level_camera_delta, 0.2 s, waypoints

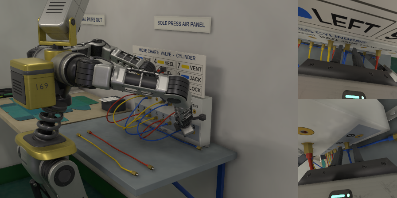R 169 540 1539, 9 55 83, 41 74 -53, 30. L 92 431 1644, 47 81 35, 59 0 -81, 30. Base. Camera 617, 0 25 97, 100 -1 0

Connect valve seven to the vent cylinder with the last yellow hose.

R500485477493503500500 L478483492500491500500 B500500500
